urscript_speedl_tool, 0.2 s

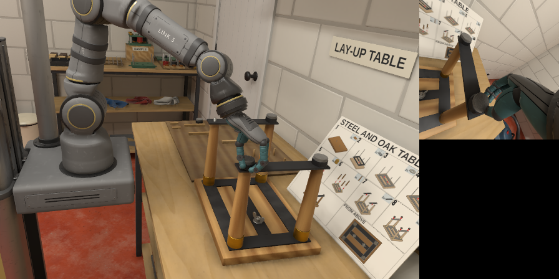R 111 315 600, -2 100 2, 80 2 -60, 8, tips 3 31 102, 20 52 105, 5 51 104. Base. Camera 571, 4 40 92, 100 -9 0

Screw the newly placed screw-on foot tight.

speedl(in_tool([0.001, 0.003, -0.002, 0.00, 0.01, 1.83]), a=5)
rq_move(205)
set_thumb([-0.002, -0.027, 0.000])
set_index([-0.003, 0.017, -0.003])
set_middle([0.000, 0.025, 0.005])
set_base([0.000, 0.000, 0.00])
